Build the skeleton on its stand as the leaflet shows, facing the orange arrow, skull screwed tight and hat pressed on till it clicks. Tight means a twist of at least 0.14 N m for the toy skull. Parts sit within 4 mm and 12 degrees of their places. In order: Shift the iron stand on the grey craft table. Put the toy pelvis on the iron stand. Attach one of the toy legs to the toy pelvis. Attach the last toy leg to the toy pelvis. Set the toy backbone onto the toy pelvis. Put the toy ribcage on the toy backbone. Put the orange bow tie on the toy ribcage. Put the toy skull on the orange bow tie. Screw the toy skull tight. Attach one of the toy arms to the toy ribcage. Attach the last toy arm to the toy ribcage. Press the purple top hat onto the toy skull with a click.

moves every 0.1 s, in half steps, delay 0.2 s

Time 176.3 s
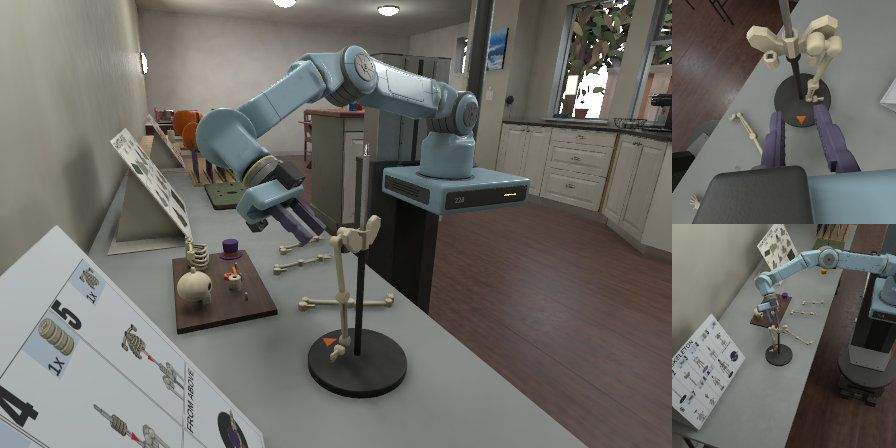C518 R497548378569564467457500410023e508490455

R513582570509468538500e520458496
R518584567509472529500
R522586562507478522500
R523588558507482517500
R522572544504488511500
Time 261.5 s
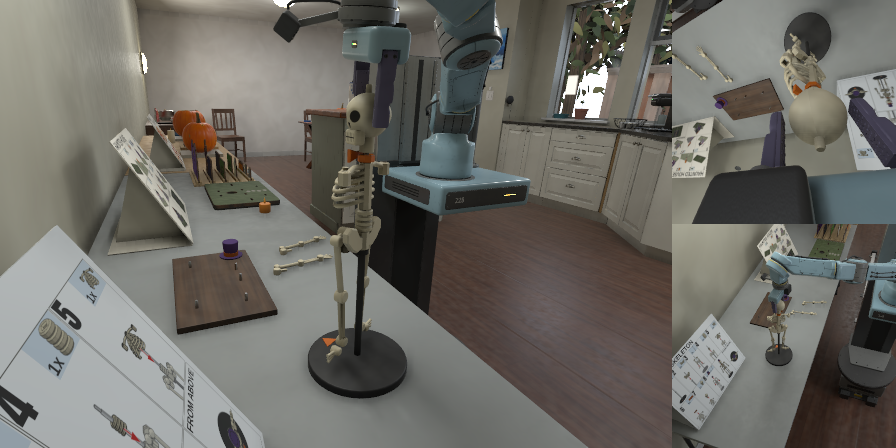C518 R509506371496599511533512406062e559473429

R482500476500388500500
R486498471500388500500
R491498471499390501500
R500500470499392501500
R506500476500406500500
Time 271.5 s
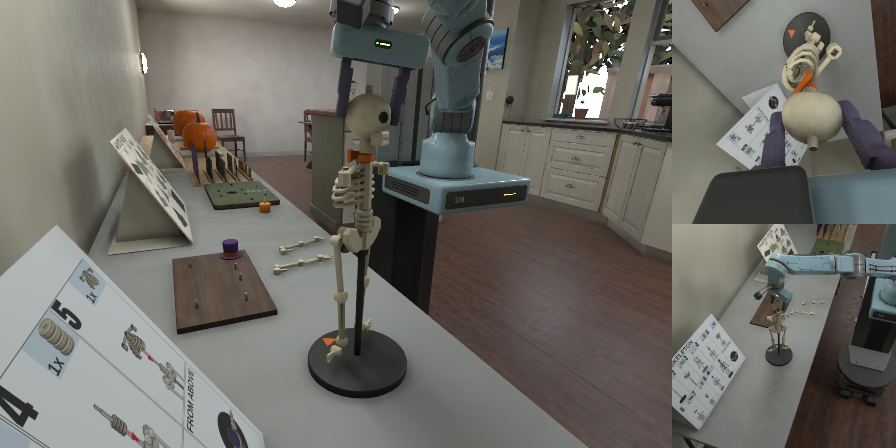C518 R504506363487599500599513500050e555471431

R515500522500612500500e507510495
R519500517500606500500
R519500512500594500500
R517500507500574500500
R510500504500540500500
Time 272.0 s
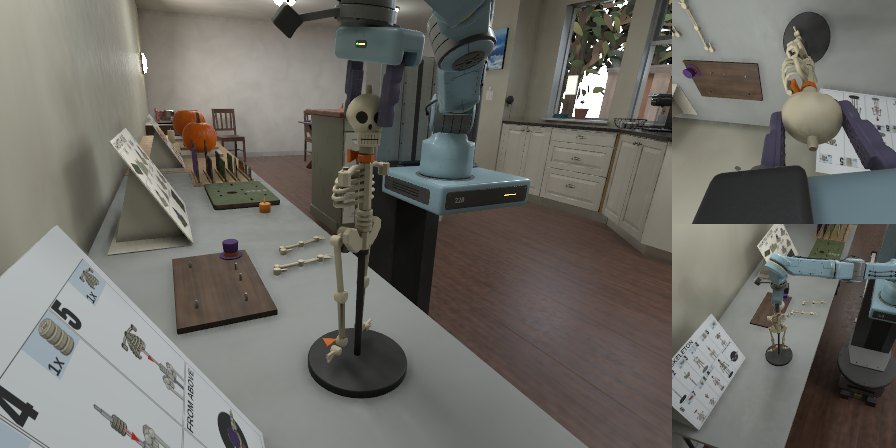C518 R508506369493599511551513415051e556474430

hold
hold
R500500500500498500512
hold
hold
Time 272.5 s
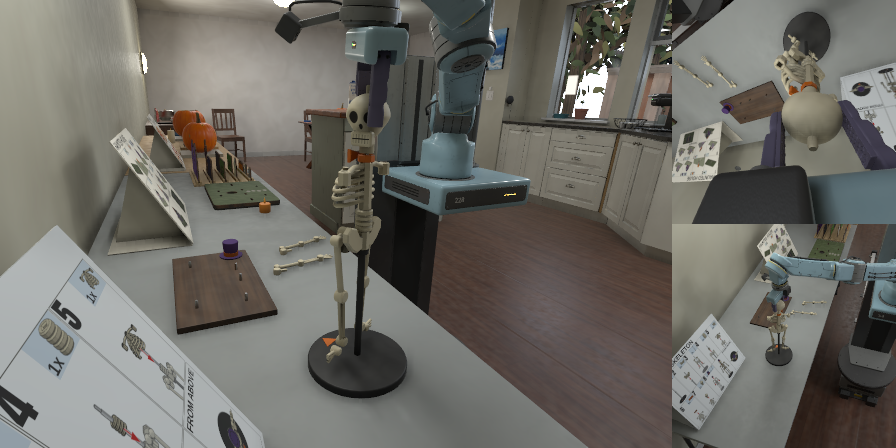C518 R510506370497599513518513403051e557474429

hold
hold
R500500503
R499500507
R493498507500480500500
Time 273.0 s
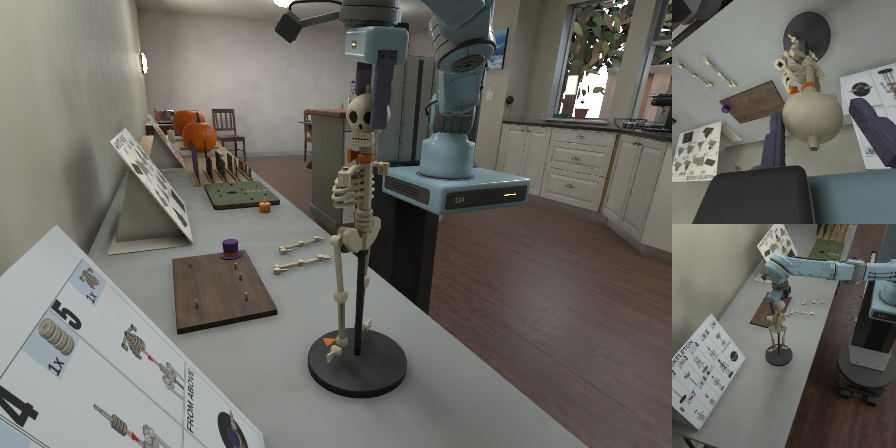C518 R510506370497599513519513403063e557474429

R484498500500448500500
R478500491500418500500
R476500484500398500500
R479500479500392500500
R483500474500390500500
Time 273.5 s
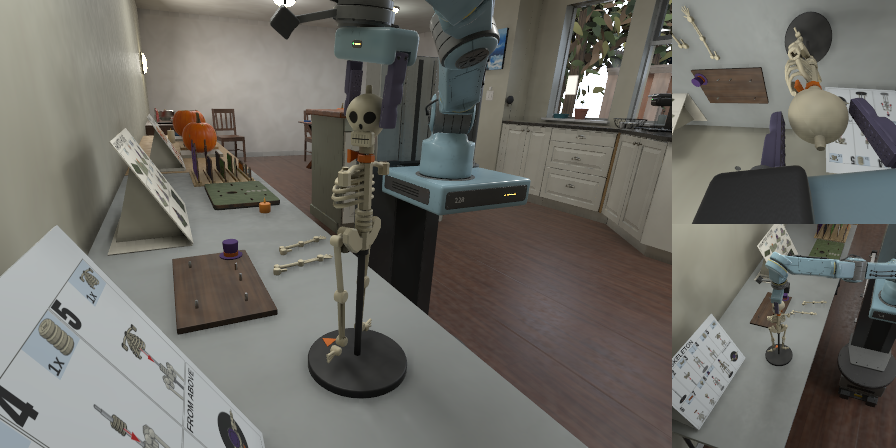C518 R507506370492599510560513421063e557472430

R488500471500390500500
R497498470500390500500
R500500473500400500500
R504500477500416500500
R508500485500444500500
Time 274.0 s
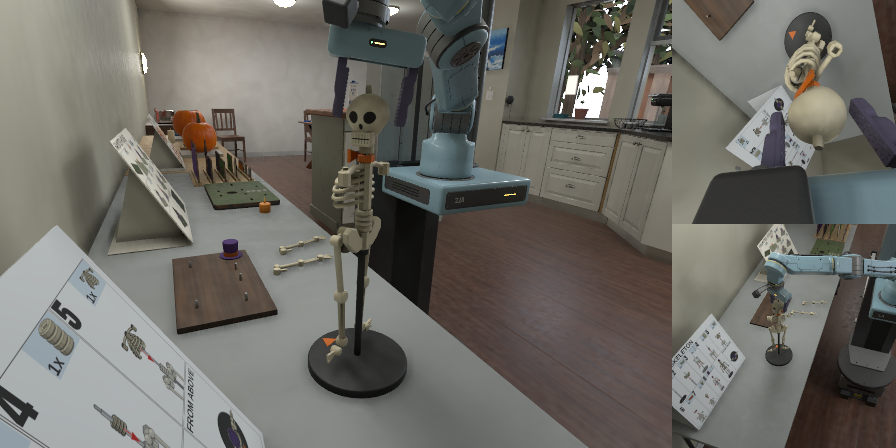C518 R503506363487599499599513510063e553472431

R510500498500478500460
R507502504500496500460
R504502501500500500460
R500500500500500500490
R500500500500500500490
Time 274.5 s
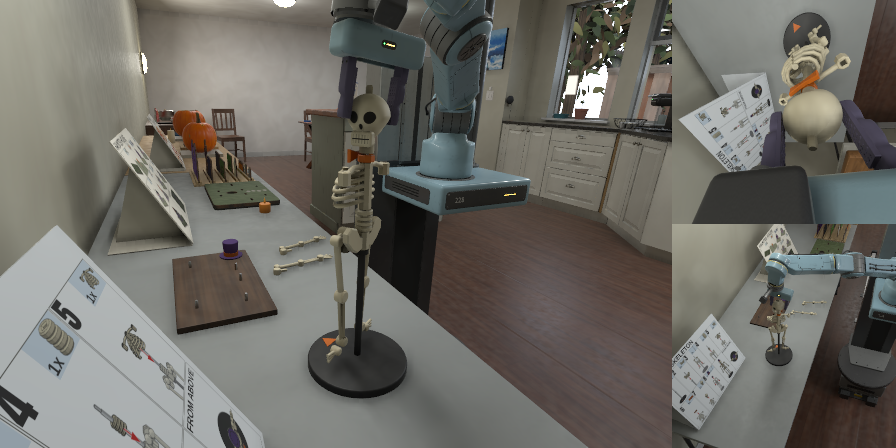C518 R505506361488599494589514543052e554470432

R500500500500502500490
hold
R499502504500522500500
R496502510499550499500
R495504517499574499500
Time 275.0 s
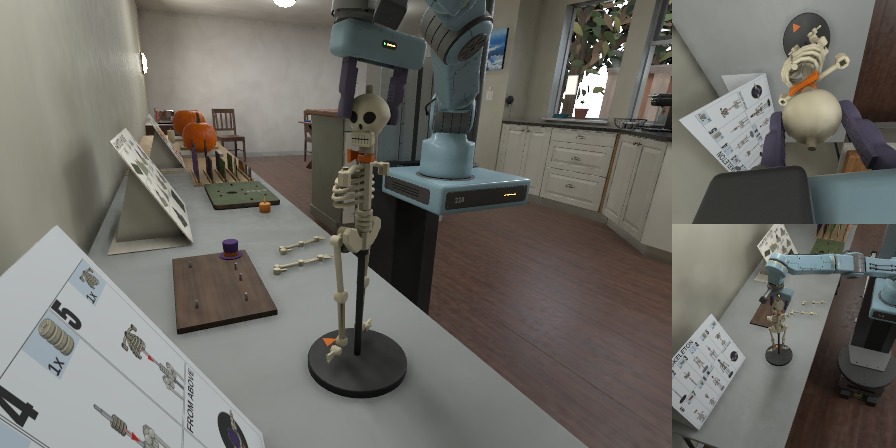C518 R505506361488599495590514540051e554470432

R498506520500590500500
R501506523500596500500
R507508522500600500500
R511508521501602499500
R514508518501600499500
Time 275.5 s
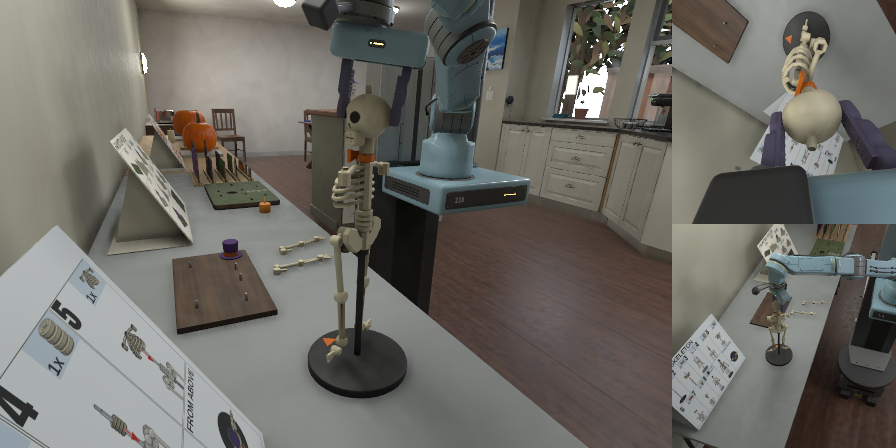C518 R505506366487599504593513466051e556471431

R514508515500586500500
R512508511500568500500e512512492
R510508506501552499500
R509508502501540499500
R507508504500530500500
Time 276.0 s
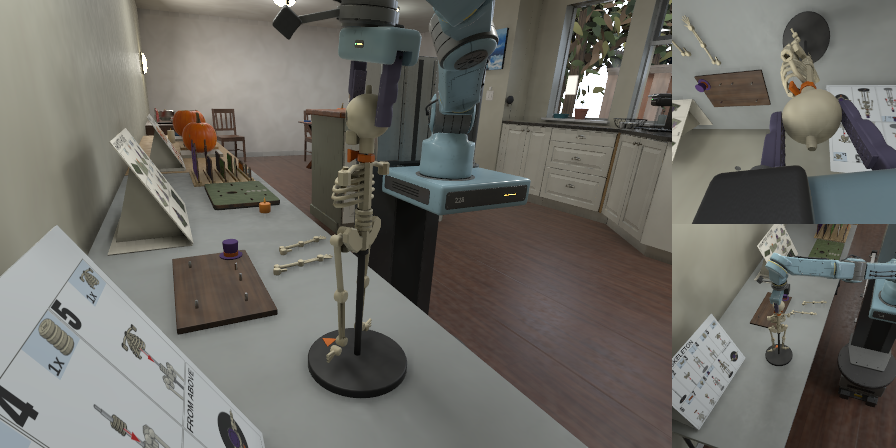C518 R508506370494599511543513410051e557473430

R504508504499522499500
R504508501501518499500
R503508500501514499500
R503508500499510499500
R503508500
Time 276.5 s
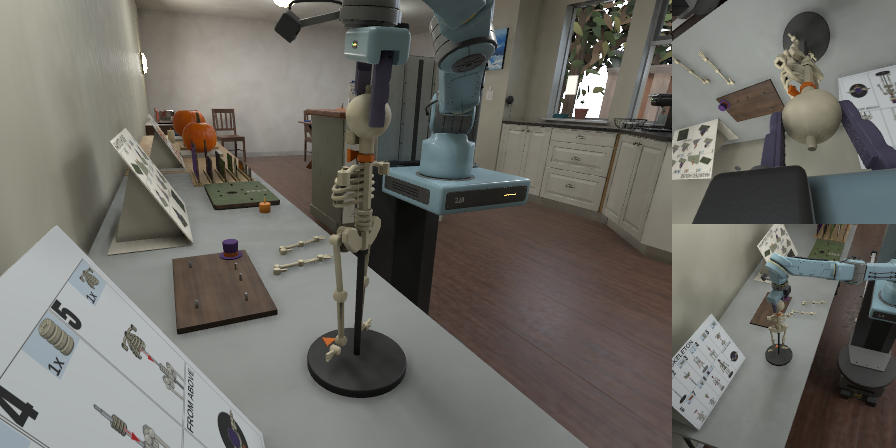C518 R510506370497599512521513403051e557474429

hold
hold
R501508499500502500500
R503506500500506500500
R503506500500508500500
R503506500500508500500
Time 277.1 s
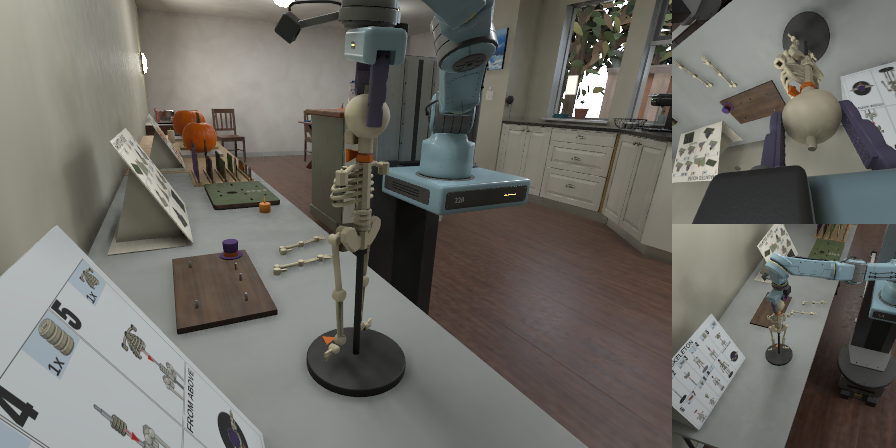C518 R510506371497599512517513402051e557474429

hold
hold
R501502499
R501498499500502500512
hold
hold
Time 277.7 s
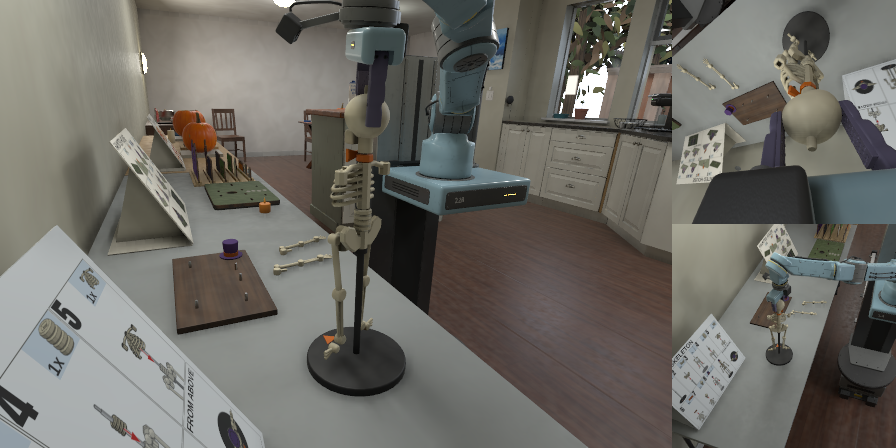C518 R510506371497599512515513402052e558474429

hold
hold
R500496503
R500486506
R500460503495500503500
R500440497492496503500
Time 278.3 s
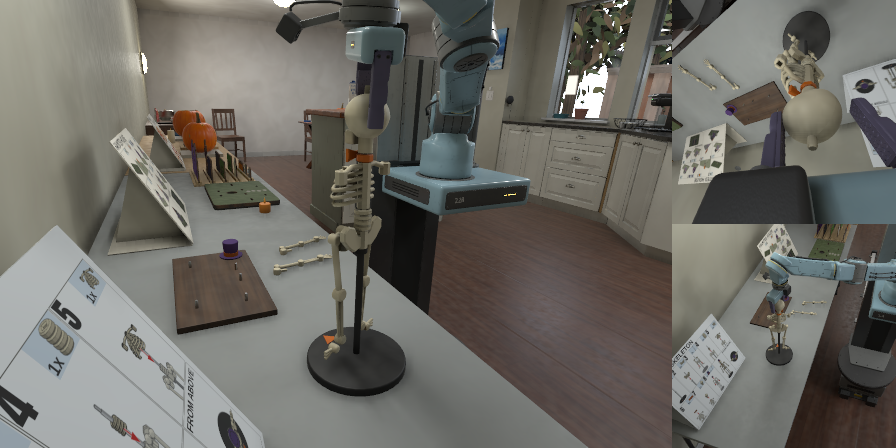C518 R510506371497599512514513402063e558474429

R504452501496480496500
R506480511501462487500
R513500525502450483500
R515504535502444483500
R514508544500442482500
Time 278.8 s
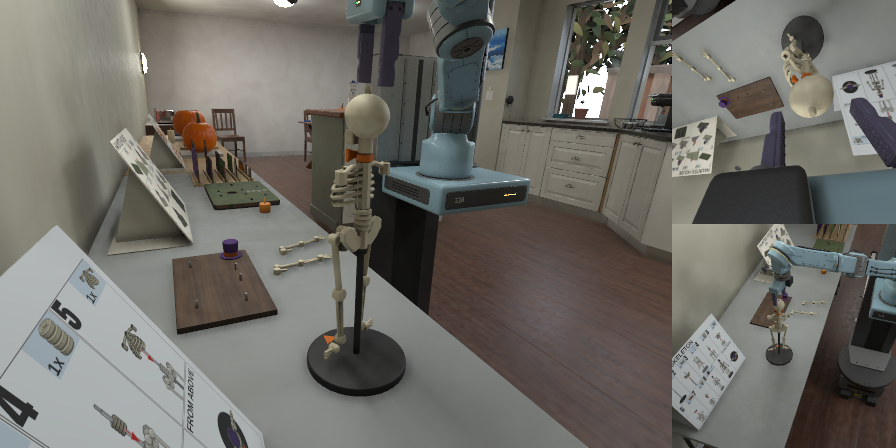C518 R511496372499600509529509405063e556468432

R509514548499442480500
R505518552499442480500
R502522552496444480500
R495528554494444479500
R492530557494444479500
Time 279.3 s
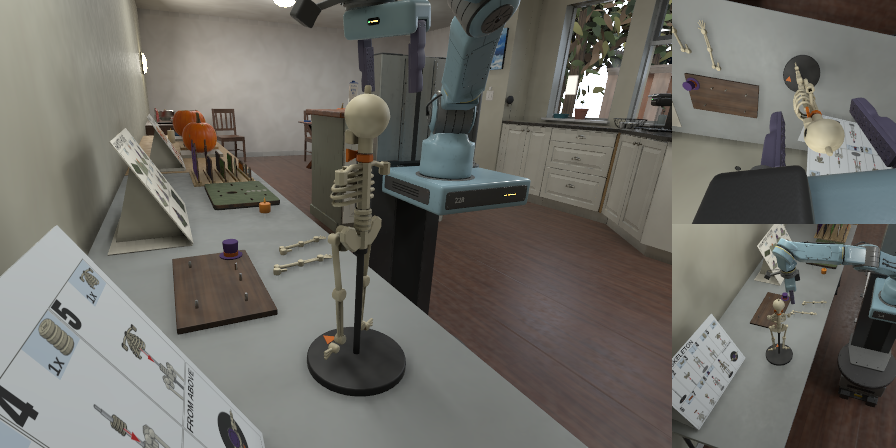C518 R514499384511599511575499434063e566457435

R485536559492444479500
R480540562490444478500
R474546562490444478500
R469552566487444478500
R463558569486446480500
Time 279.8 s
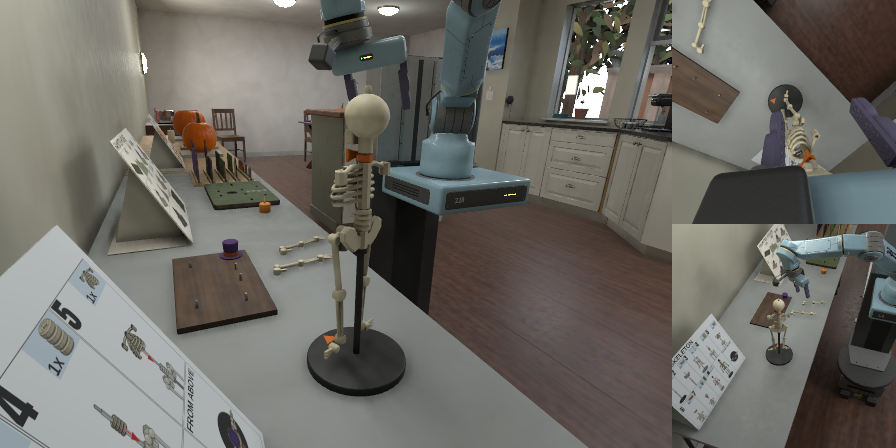C518 R510509401525596514596477488063e561447443

R459560568486448480475
R454568567485450478500
R451570564485452478500
R450570563483454480500
R451570558483456480500
